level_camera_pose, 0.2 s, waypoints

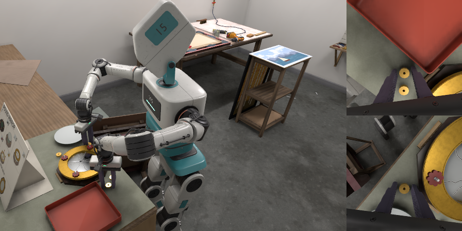R -401 944 1049, 0 100 0, -30 0 -95, 38. L -234 943 774, 0 100 0, -100 0 -2, 38. Base. Camera 969, 4 56 82, 100 -7 0
R400736512500600500470500405038 L442736443500600500400500498038 B500500500

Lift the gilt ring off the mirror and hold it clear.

R400729512500600500472499404038 L442731443500600500400500497038
